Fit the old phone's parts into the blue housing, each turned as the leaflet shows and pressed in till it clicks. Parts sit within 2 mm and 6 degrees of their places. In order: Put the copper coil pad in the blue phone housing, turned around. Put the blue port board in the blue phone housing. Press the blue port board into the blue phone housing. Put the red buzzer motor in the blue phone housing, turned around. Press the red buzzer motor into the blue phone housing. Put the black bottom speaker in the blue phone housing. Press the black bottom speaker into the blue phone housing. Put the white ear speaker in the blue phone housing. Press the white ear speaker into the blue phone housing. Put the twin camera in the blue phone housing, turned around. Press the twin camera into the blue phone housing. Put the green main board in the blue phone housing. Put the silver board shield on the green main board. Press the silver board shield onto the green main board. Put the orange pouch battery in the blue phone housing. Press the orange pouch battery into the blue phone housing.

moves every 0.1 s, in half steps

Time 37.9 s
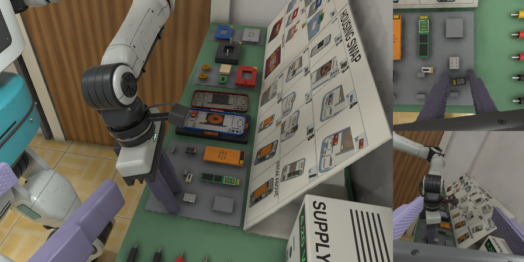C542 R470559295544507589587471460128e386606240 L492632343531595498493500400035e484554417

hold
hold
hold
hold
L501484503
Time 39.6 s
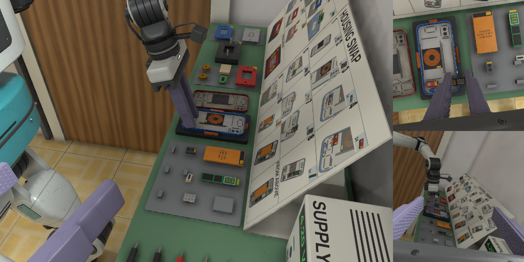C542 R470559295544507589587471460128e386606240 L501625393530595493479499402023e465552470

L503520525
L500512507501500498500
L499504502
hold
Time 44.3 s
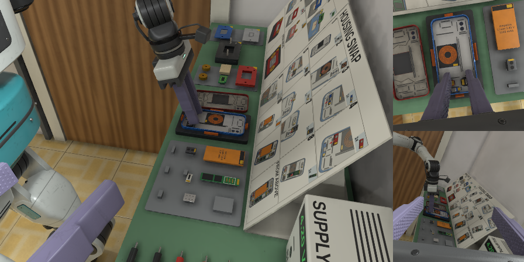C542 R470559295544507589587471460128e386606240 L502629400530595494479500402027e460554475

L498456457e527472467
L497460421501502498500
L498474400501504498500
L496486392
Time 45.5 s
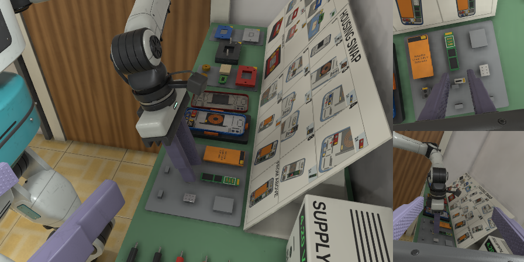C542 R470559295544507589587471460128e386606240 L501628356532594492475501403033e482551435

L500500500498500499500
hold
hold
L502508501
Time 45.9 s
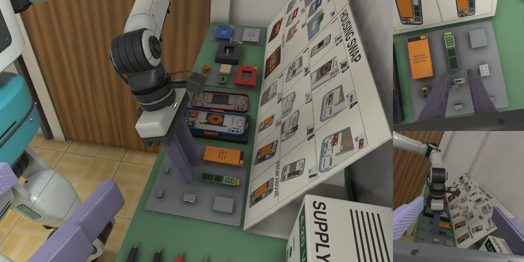C542 R470559295544507589587471460128e386606240 L501628356532594492475500403033e482551435

L502518501
L500520500
L500516500
L500512500
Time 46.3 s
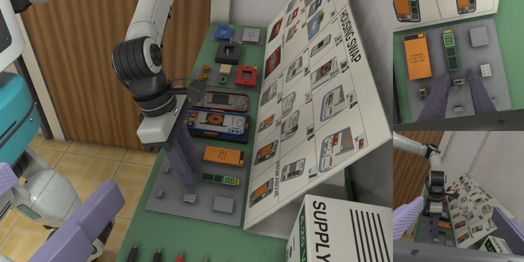C542 R470559295544507589587471460128e386606240 L501632356532594492475500403033e482553435

hold
hold
L500500500500500500485
hold
hold
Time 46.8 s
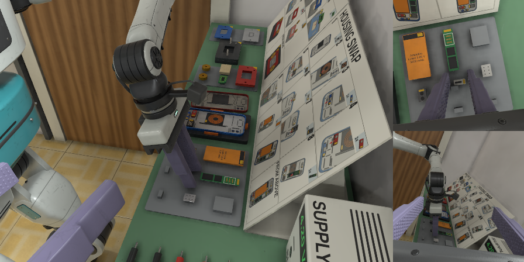C542 R470559295544507589587471460128e386606240 L501632356532594492475500403033e482554435

hold
hold
hold
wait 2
L500486500
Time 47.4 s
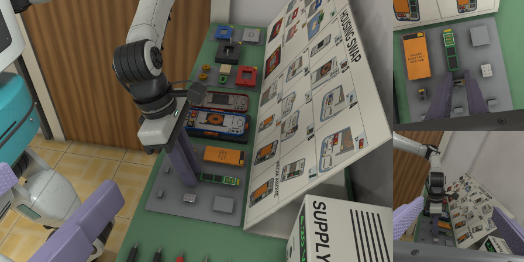C542 R470559295544507589587471460128e386606240 L501632356532594492475500403021e482554435

L505470508
L523466531
L541472556500498500500
L553480570e478490566
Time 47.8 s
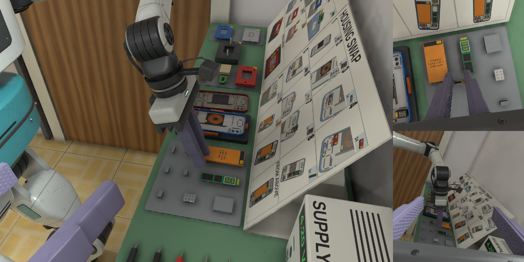C542 R470559295544507589587471460128e386606240 L507626364532594492476500403021e480551442

L558488578500498500500e475492564
L560492579
L561496580502496501500
L560500579
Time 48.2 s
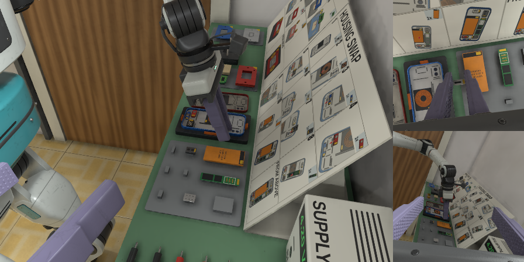C542 R470559295544507589587471460128e386606240 L520624382532595493478500402021e475550456

L558504578501498498500
L551508571501498498500
L542510558
L528514536501498498500
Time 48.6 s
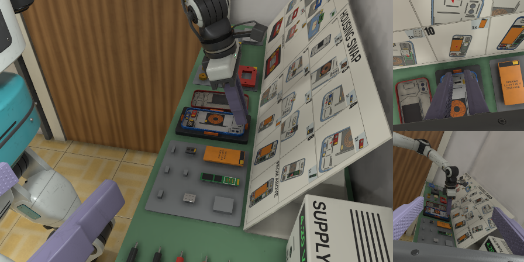C542 R470559295544507589587471460128e386606240 L530626396532594493479500402021e470553463

L513518517
L504514505
hold
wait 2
L500502500
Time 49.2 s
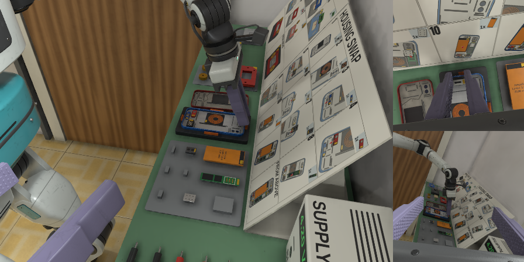C542 R470559295544507589587471460128e386606240 L531628397533594494479501402021e470554464

L500506500499500502500e502496497
L500506500
L501504498500500500515
L500502500500500500504
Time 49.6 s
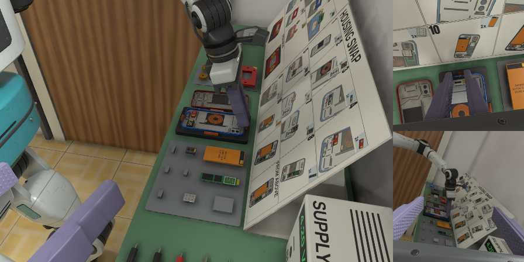C542 R470559295544507589587471460128e386606240 L531629397532594493479500402021e470554464

L500500500
L500494500
L499490497
L498492487
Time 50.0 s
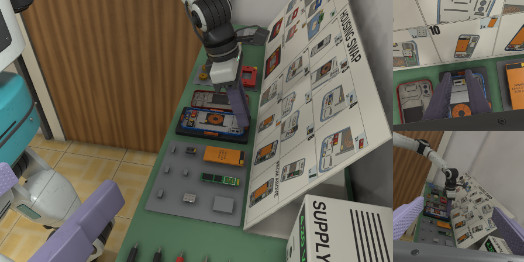C542 R470559295544507589587471460128e386606240 L531628397532594493479500402025e470553464

L496496476
L498502480
L499508490
L499512497
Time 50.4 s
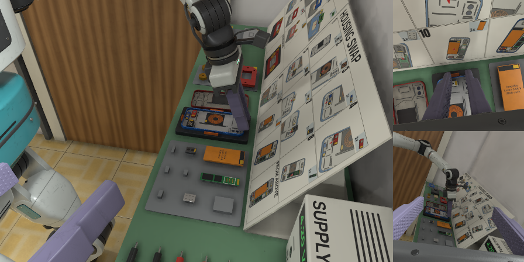C542 R470559295544507589587471460128e386606240 L531629393532594493479500402025e472553461

L500514500
hold
hold
hold
L499492502500498500500
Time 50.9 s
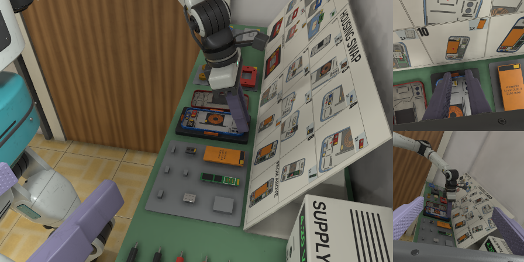C542 R470559295544507589587471460128e386606240 L531629393533594493479500402025e472554461

L496478500500492500508
L490472494500482500500
L481476489500470500500
L477484488500464500500
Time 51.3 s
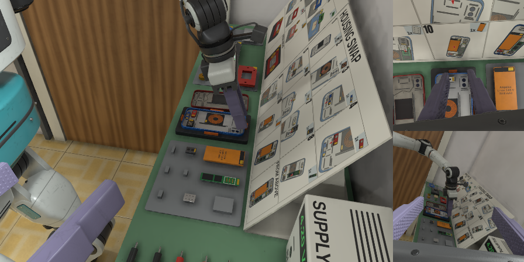C542 R470559295544507589587471460128e386606240 L528625391533594497493500400033e472552460

L477488488500464500500
L477490488500462500500e514482469
L475492487502462501500e514484469
L474496489502462501500e514492469
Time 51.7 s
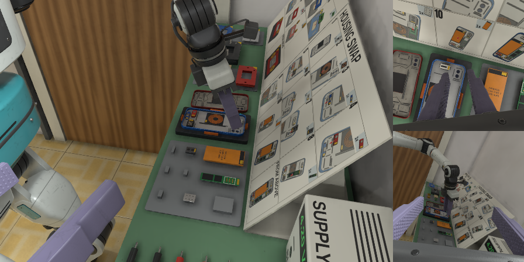C542 R470559295544507589587471460128e386606240 L524623389533594505517500402033e475549454

L475496487500462500500
L475496487500464500500
L475496487499464502500
L474498489499462502500
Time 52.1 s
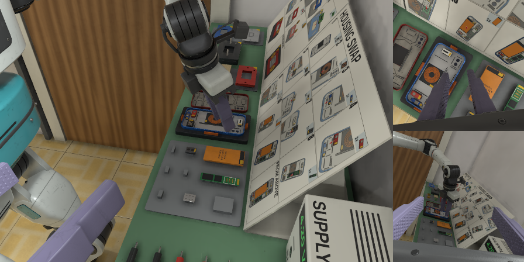C542 R470559295544507589587471460128e386606240 L518621386529594515547500412033e478548448

L474500489500462500500
L473500486500462500500
L473500486500462500500
L475500487500462500500
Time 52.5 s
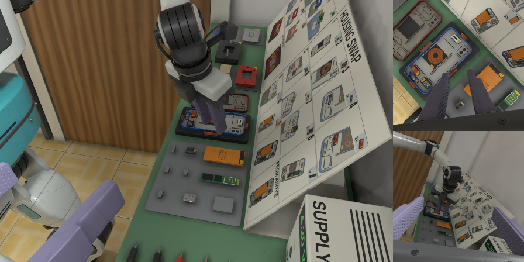C542 R470559295544507589587471460128e386606240 L512621383524594523570499429033e480548441

L473500486499464502500
L473502486499464502500
L473502486502462501500
L473504486502462501500e506498471
